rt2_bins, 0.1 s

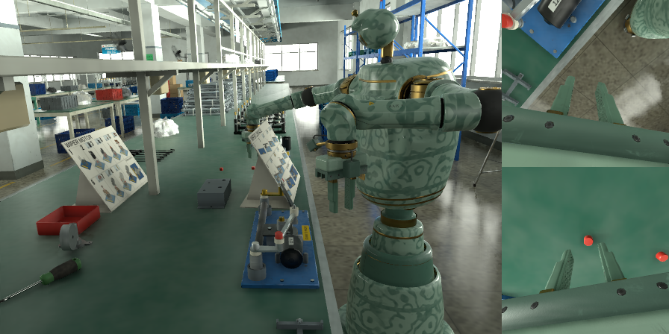R 418 -634 73, 1 2 -100, 97 26 2, 38. L 414 443 182, -1 1 -100, -96 -26 1, 33. Base. Camera 760 1255 500, -16 -96 -25, -98 18 -4

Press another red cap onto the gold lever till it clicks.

0 128 128 128 128 128 128 167 128 128 128 128 128 128 179 128 128 128
